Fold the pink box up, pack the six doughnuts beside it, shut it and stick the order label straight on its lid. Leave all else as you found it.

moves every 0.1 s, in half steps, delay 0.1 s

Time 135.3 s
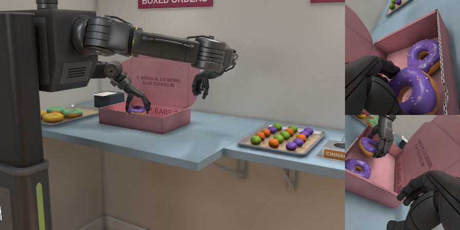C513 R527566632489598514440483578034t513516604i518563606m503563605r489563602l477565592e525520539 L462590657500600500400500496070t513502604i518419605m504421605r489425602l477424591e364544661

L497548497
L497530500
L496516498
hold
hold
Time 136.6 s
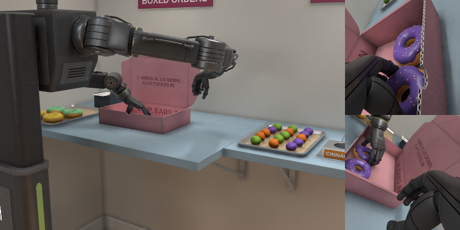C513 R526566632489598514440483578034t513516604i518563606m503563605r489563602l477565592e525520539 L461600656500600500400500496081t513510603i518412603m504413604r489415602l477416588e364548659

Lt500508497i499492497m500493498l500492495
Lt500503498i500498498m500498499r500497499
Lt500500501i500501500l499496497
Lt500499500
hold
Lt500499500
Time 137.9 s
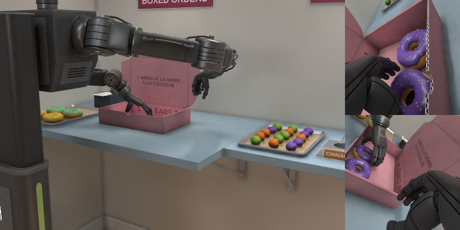C513 R527566632489598514440483578034t513516604i518563606m503563605r489563602l477565592e525520539 L461594656500600500400500496081t513517600i518405600m504404601r490404599l476407582e363544660

L493412511
L473438520500498500500
L446464529
L417480541
L395488548500498500500
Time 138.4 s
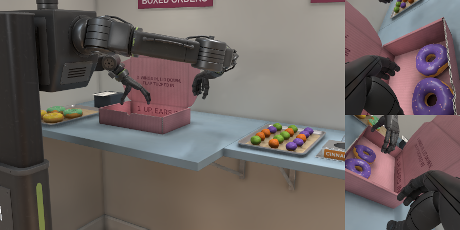C513 R527566632489598514440482578034t513516604i518563606m503563605r489563602l477565592e525520539 L458579659500600500400500495081t513517600i518405600m504404601r490404599l476407582e360539663

L381490554
L379494554500496500500e390462487
L377496555
L377496555500496503500
L377496555
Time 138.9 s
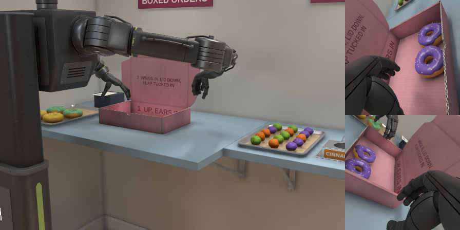C513 R526566632489598514440482578034t513516604i518563606m503563605r489563602l477565592e525520539 L434578671501600500400501494081t513517600i518405600m504404601r490404599l476407582e337532661

L380498556498496501500
L380502556
L380506556500496500500
L380512556
L383518553
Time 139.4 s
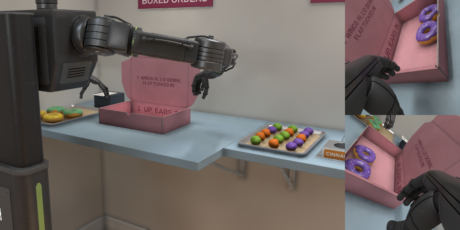C513 R526566632489598514440483578034t513516604i518563606m503563605r489563602l477565592e525520539 L408578684501600500400501491081t513517600i518405600m504404601r490404599l476407582e317524654

L390526552
L401534546501498502500
L420550538
L441554526
L465540514
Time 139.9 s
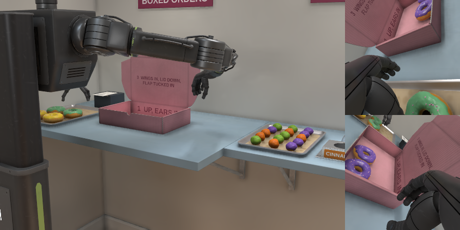C513 R526566632490598514440483578034t513516604i518563606m503563605r489563602l477565592e525520539 L384585696500600500401500490081t513517600i518405600m504404601r490404599l476407582e309520648

hold
L497504500
hold
hold
hold
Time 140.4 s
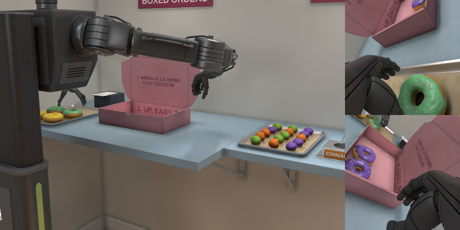C513 R526566632490598514440483578034t513516604i518563606m503563605r489563602l477565592e525520539 L382589697500600500401500490081t513517600i518405600m504404601r490404599l476407582e309520647

hold
L502498496
hold
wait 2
L500512497
L502526496
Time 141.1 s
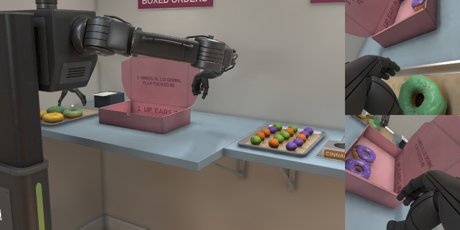C513 R526566632490598514440483578034t513516604i518563606m503563605r489563602l477565592e525520539 L382589697500600500401500490081t513517600i518405600m504404601r490404599l476407582e309520648

L502538496
L502540496
L500542497
L500538497
L499526498
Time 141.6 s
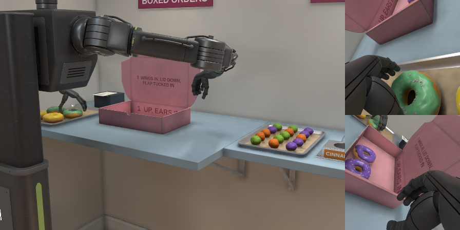C513 R526566632490598514440483578034t513516604i518563606m503563605r489563602l477565592e525520539 L382598696500600500401500490081t513517600i518405600m504404601r490404599l476407582e311524648

L499512498
hold
hold
hold
Lt500495503i500503502m500505503r500506503l500509506
Lt500490505i500509505m500511504r500511504l500513508
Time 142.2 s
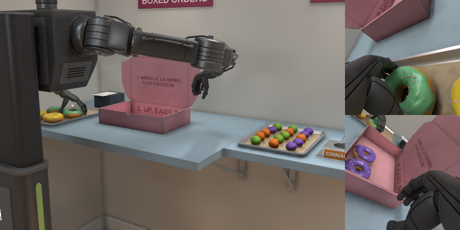C513 R526566632490598514440483578034t513516604i518563606m503563605r489563602l477565592e525520539 L382600696500600500401500490081t513517600i518405600m504404601r490404599l476407582e311525648

Lt500489504i500510505m500512503r500512503
Lt500488502i500512503m500511501r500510501l501508504
Lt500491501i500511501m500511500r500510500
L499500498i500506500m500506500r500505500
Li500506500m500506500r500504500
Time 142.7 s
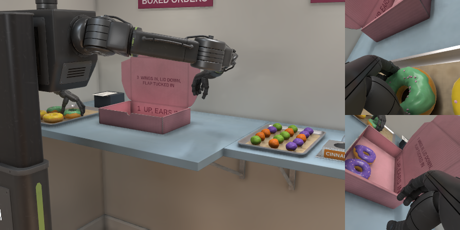C513 R526566632490598514440483578034t513516604i518563606m503563605r489563602l477565592e525520539 L382600696500600500401500490074t513505604i518419605m504419605r490421602l477422591e311525648

Lt500495501i500503500m500501500r500504500l500502501
Lt500492501i500504501m500502500
Lr500504500l500502501
L500488497
L500470497
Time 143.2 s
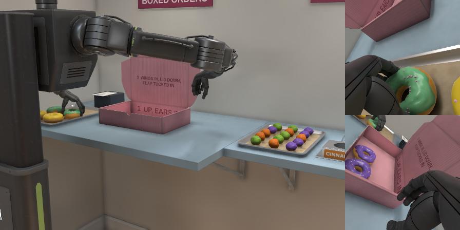C513 R526566632490598514440483578034t513516604i518563606m503563605r489563602l477565592e525520539 L382600696500600500401500490070t513502604i518420605m504420605r490424602l477424591e311525648

L500446497
L500422497
L517414489
L545422476
L577438462499502498500e517494517
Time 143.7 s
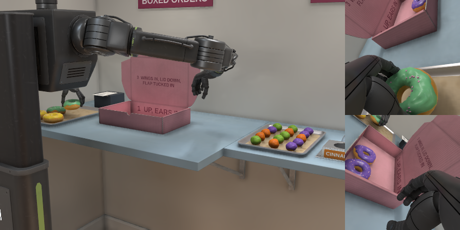C513 R526566632490598514440483578034t513516604i518563606m503563605r489563602l477565592e525520539 L384587696500600501401500490069t513502604i518420605m504421605r490425602l477425592e309520647

L603450451
L616460445
L620472442500502500500
L622480440500504500500
L622488443
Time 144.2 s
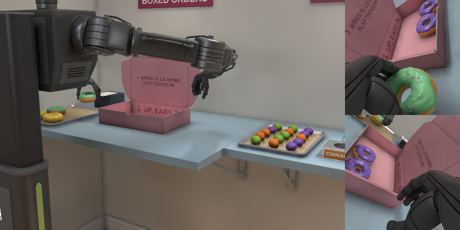C513 R526566632490598514440483578034t513516604i518563606m503563605r489563602l477565592e525520539 L406578685500600500400500491069t513502604i518420605m504421605r490425602l477425592e315522652

L622494443500504500500
L623500447500504500500
L624504449502506499500e605538535
L625506451500506497500e611534530
L602506457
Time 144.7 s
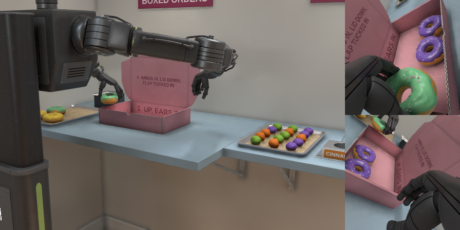C513 R526566632490598514440483578034t513516604i518563606m503563605r489563602l477565592e525520539 L433578674499600500400499494069t513502604i518420605m504421605r490425602l477425592e334531661

L562504472
hold
hold
hold
hold
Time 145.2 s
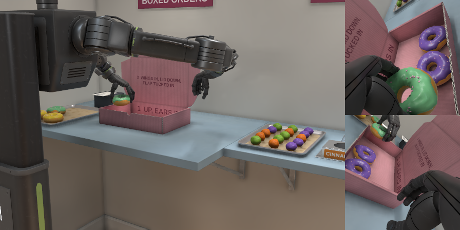C513 R526566632490598514440483578034t513516604i518563606m503563605r489563602l477565592e525520539 L444579669500600500400500496069t513502604i518420605m504421605r490425602l477425592e346535663

hold
hold
L496500501
hold
hold
hold
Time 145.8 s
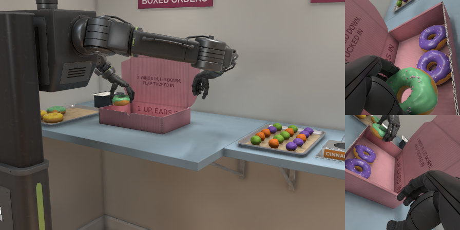C513 R526566632489598514440483578034t513516604i518563606m503563605r489563602l477565592e525520539 L444579669500600500400500496069t513502604i518420605m504421605r490425602l477425592e346535663

hold
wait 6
L496526498
L490554498
L486576496
L483578496
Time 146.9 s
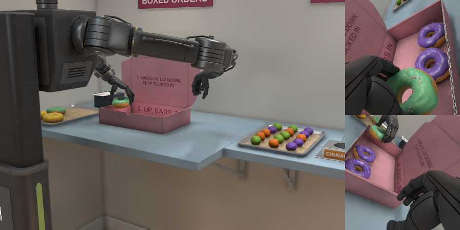C513 R526566632489598514440483578034t513516604i518563606m503563605r489563602l477565592e525520539 L443583669500600500400500496069t513502604i518420605m504421605r490425602l477425592e345536663

L486572496
L492564496
L496550498
L499534498
L499518498
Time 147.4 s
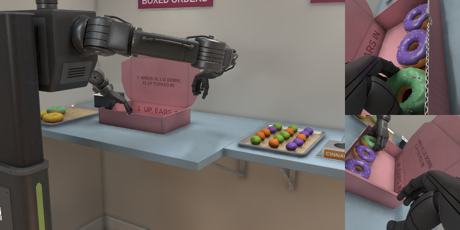C513 R526566632489598514440483578034t513516604i518563606m503563605r489563602l477565592e525520539 L441599669500600500400500496069t513502604i518420605m504421605r490425602l477425592e345543659

hold
hold
L499498498
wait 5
Lt500497501i500501500m500499500r500498500l500497499
Lt500506499i500493498m500492499r500489499l500493497
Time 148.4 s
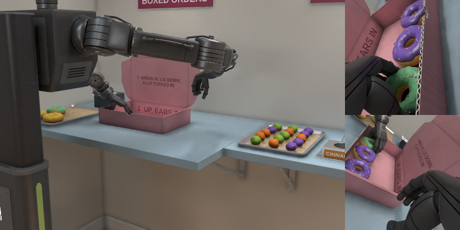C513 R526566632489598514440483578034t513516604i518563606m503563605r489563602l477565592e525520539 L441600669500600500400500496069t513502604i518420605m504421605r490425602l477425592e345543659

Lt500513496i500486496m500485497r500482497l499485492
Lt500513496i500486496m500486497r500484497l500487493
Lt500510496i500490496m500490497r500489497
Lt500504498i500496498m500496499
Li500499500l499497498
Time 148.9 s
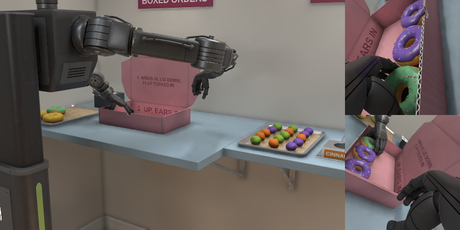C513 R526566632489598514440483578034t513516604i518563606m503563605r489563602l477565592e525520539 L441600669500600500400500496081t513518600i518404600m504404602r490405599l477410584e345543659

Lt500499500i500501500r500499500l499497498
Ll499497498
L499498498i500501500
L499488498
L499476498
L500448500
L503418500
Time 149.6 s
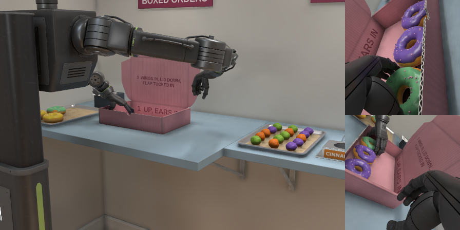C513 R526566632489598514440483578034t513516604i518563606m503563605r489563602l477565592e525520539 L441598669500600500400500496081t513517599i518404600m504403602r490403599l476406581e345542660

L506404501
L505406503
L476428512e481462511
L437452524500498500500e445460499
L400474533500496500500
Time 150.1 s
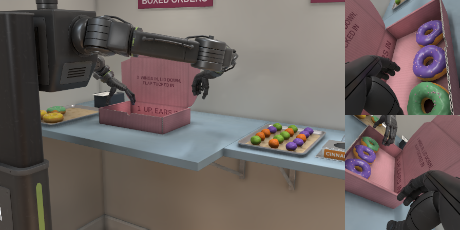C513 R527566632489598514440482578034t513516604i518563606m503563605r489563602l477565592e525521539 L440580670500600500400500496081t513517599i518404600m504403602r490403599l476406581e341534662

L380484540500494500500
L374492545500494500500
L372496549
L374498552498496501500
L375500557
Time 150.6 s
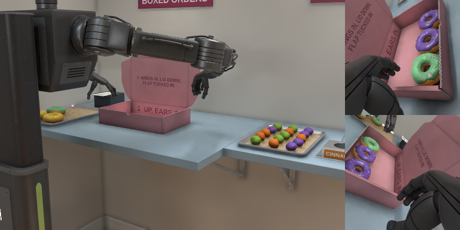C513 R526566632489598514440483578034t513516604i518563606m503563605r489563602l477565592e525520539 L415578680501600501400501492081t513517599i518404600m504403602r490403599l476406581e320525655

L378504560
L379508561
L381510563500498500500
L382510564
L383514563501498502500
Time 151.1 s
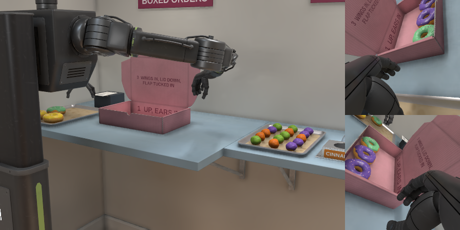C513 R526566632489598514440483578034t513516604i518563606m503563605r489563602l477565592e525520539 L392579692501600500400501491081t513517599i518404600m504403602r490403599l476406581e310519649

L386516560
L394520557
L403524552
L415532545
L425544539
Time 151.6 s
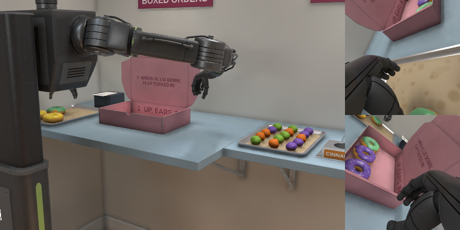C513 R526566632490598514440483578034t513516604i518563606m503563605r489563602l477565592e525520539 L366583707501600500401501490081t513517599i518404600m504403602r490403599l476406581e307518646

L448540525
L472526513
L491508502
hold
hold
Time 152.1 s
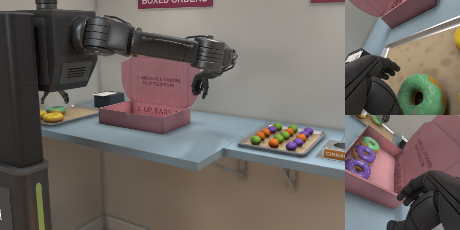C513 R526566632490598514440483578034t513516604i518563606m503563605r489563602l477565592e525520539 L357590712500600500401500490081t513517599i518404600m504403602r490403599l476406581e309521647

hold
hold
L502498496
hold
hold
hold
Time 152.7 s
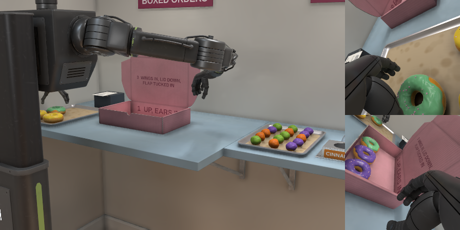C513 R526566632490598514440483578034t513516604i518563606m503563605r489563602l477565592e525520539 L358589712500600500401500490081t513517599i518404600m504403602r490403599l476406581e309520647

L502512496
L506524495e509506508
L506536495
L503538497
L500540497
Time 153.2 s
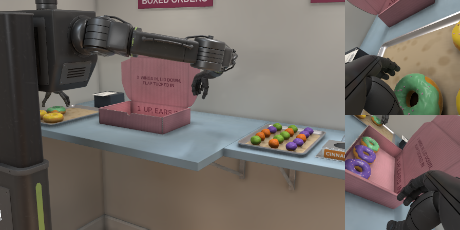C513 R526566632490598514440483578034t513516604i518563606m503563605r489563602l477565592e525521539 L359595711500600500401500490081t513517599i518404600m504403602r490403599l476406581e310522648

L497538497
L500526497
hold
hold
hold
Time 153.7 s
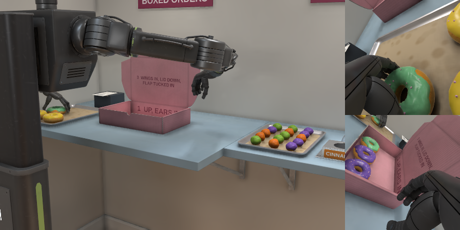C513 R526566632490598514440483578034t513516604i518563606m503563605r489563602l477565592e525521539 L358600711500600500401500490081t513517599i518404600m504403602r490403599l476406581e311525649

Lt500498502i500502502m500503502r500503502l500507505
Lt500492504i500508504m500509503r500509504l500511507
Lt500489505i500513504m500513503r500512503l501513507
Lt500488503i500514503m500512502r500512502l501509505
Lt500489502m500510501r500511500l500504502
Li500508501r500505500l500503501
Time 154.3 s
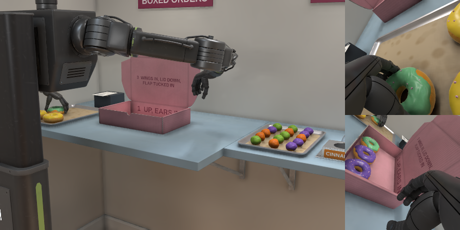C513 R526566632490598514440483578034t513516604i518563606m503563605r489563602l477565592e525521539 L359600711500600500401500490079t512507604i518417605m504416605r490417602l477420590e311525649

Lt500495500m500505500r500505500l500502501
Lt500494500m500505500
Lt500495501i500502500m500501500r500505500l500503501
Lt500493501i500504500m500501500r500505500l500504501
L500496497t500493501m500501500
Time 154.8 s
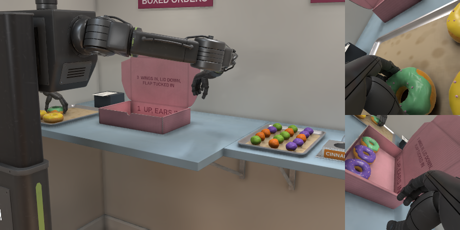C513 R526566632490598514440483578034t513516604i518563606m503563605r489563602l477565592e525521539 L359600711500600500401500490071t513504604i518420605m504421605r490423602l477424591e311525649

L500480497
L500460497m500502500
L500436497i500503501r500503500l500501500
L502422496
L519426492
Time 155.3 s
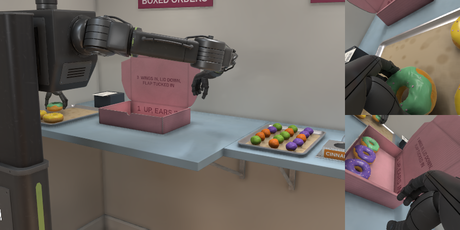C513 R526566632490598514440483578034t513516604i518563606m503563605r489563602l477565592e525521539 L359591711500600500401500490068t513502604i518422605m504422605r490426602l477426591e309520648

L541440487
L572456477
L595464470
L614470462
L623474460
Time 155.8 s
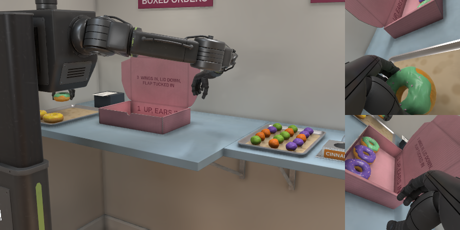C513 R526566632490598514440483578034t513516604i518563606m503563605r489563602l477565592e525521539 L374582707499600500401499490067t513502604i518422606m504422605r490426602l477427591e309518648

L626478458
L626482458499502498500i500503500
L628484456e555524538
L628488456e560522538
L629490455502502499500
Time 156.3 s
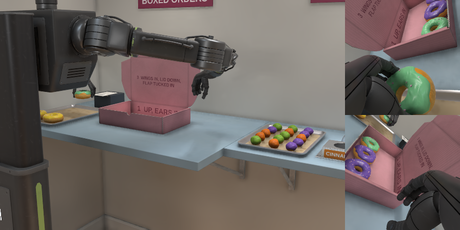C513 R526566632490598514440483578034t513516604i518563606m503563605r489563602l477565592e525520539 L401578698500600500400500491067t513502604i518422605m504422605r490426602l477427591e319523655

L626492455
L625494453502502499500
L622496453
L621498452
L621498452502502499500
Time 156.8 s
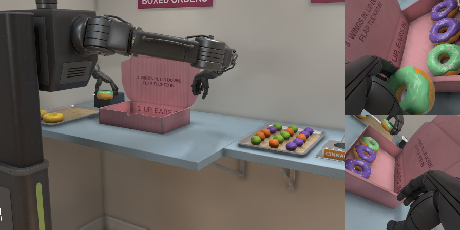C513 R526566632490598514440483578034t513516604i518563606m503563605r489563602l477565592e525520539 L429577688500600500400500492067t513502604i518422605m504422605r490426602l477427591e336529662

L621498452e603518524
L622498450500502500500e608514520
L621498452499502498500
L622500450
L620500450502502499500
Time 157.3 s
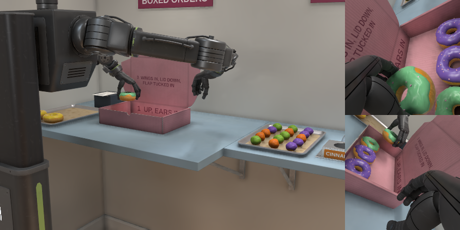C513 R526566632490598514440483578034t513516604i518563606m503563605r489563602l477565592e525520539 L455577677500600499400499493067t513502604i518422605m504422605r490426602l477427591e358533665

L621500449502502499500
L620500447502504499500
L620502447
L618504448e621498467
L612504451502502499500e614492462
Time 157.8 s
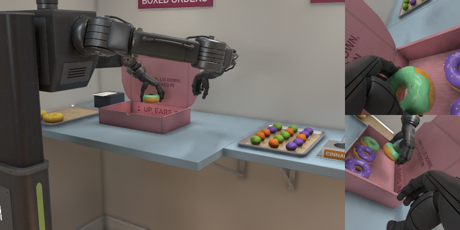C513 R527566632490598514440483578034t513516604i518563606m503563605r489563602l477565592e525520539 L479578667499600500400499495067t513502604i518422605m504422605r490426602l477427591e379535663

L577502465
L539500481
hold
hold
hold
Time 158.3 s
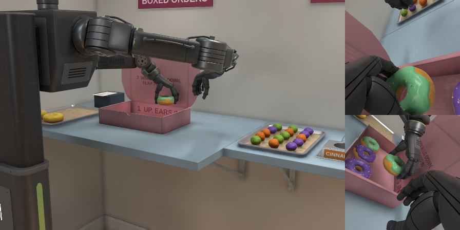C513 R526566632489598514440483578034t513516604i518563606m503563605r489563602l477565592e525520539 L492579662500600500400500496067t513502604i518422605m504422605r490426602l477427591e394534658

hold
hold
L496498501
L493498501
hold
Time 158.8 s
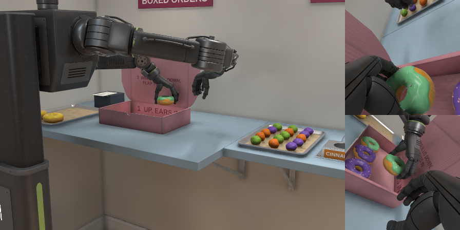C513 R527566632489598514440482578034t513516604i518563606m503563605r489563602l477565592e525520539 L492579662500600500400500496067t513502604i518422605m504422605r490426602l477427591e394534658

hold
hold
hold
hold
hold
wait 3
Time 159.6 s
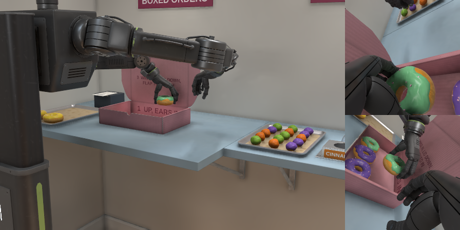C513 R527566632489598514440482578034t513516604i518563606m503563605r489563602l477565592e525520539 L492579662500600500400500496067t513502604i518422605m504422605r490426602l477427591e394534658

hold
L503526500
L508554501
L513576503
L511576501
L506572501
